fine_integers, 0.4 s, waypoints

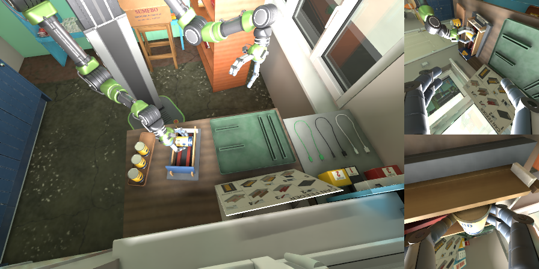R 647 -16 876, 26 55 -79, -77 62 17, 46, tips 0 -31 145, 12 32 147, -12 32 147. L 674 311 1140, 19 -80 -56, 34 59 -73, 109, tips 0 64 146, 12 -62 147, -12 -62 147. Base. Camera 1033 -147 1734, -37 24 -90, 60 80 -4
64658,-1637,87556,-10506,23647,5676,4619,0,-3129,14478,1151,3172,14656,-1151,3227,14681,67390,31128,113969,3168,25013,-12459,10874,0,6370,14590,1151,-6217,14718,-1152,-6211,14715,0,0,0

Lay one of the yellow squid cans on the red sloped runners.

64592,-1585,87462,-10502,23660,5662,4532,0,-3290,14480,1152,3172,14657,-1151,3232,14681,67380,31121,113968,3159,25015,-12477,10920,0,6395,14584,1152,-6252,14711,-1151,-6245,14708,-1,12,-2
